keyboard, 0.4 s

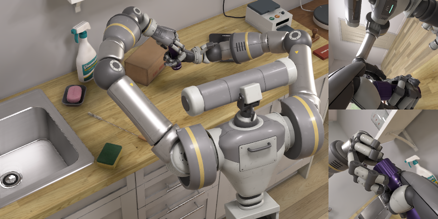R 2 1077 1427, -60 13 -79, -79 -25 56, 0, tips -2 49 92, 15 33 77, 5 33 62, -7 22 58, -14 24 65. L 25 1040 1467, 38 83 41, -83 11 54, 55, tips 12 -5 104, 20 -73 105, 5 -73 105, -8 -34 55, -18 -33 50. Camera 1335, 0 67 74, 100 1 0

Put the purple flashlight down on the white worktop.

L> a4 r12 s6 k20 q3 j10 x1
